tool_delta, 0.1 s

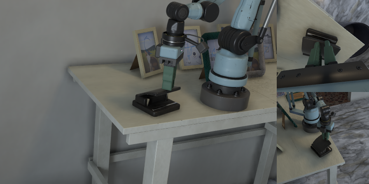R 124 395 1064, 0 100 0, -32 0 -95, 13. Camera 484, 3 37 93, 100 -9 0

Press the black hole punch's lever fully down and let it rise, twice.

R499499462500500500540
